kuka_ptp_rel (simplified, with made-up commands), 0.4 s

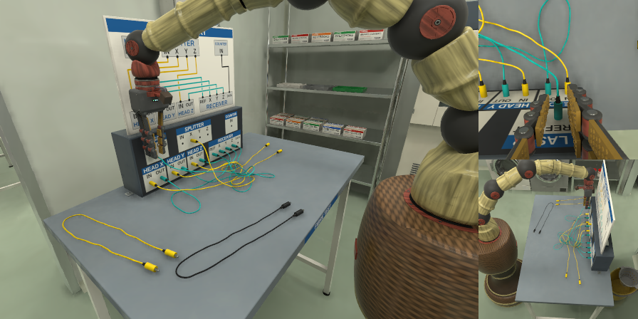R joints -6 39 17 56 -1 65 21, 795 77 158, 5 -1 -100, 25 97 0, 25. Torso joints 204. Base. Camera 295 604 418, 36 -84 -40, -92 -39 -2

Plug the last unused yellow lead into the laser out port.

PTP_REL {A1 -2.61, A2 -8.19, A3 3.59, A4 8.68, A5 1.09, A6 -4.24, A7 -18.61}
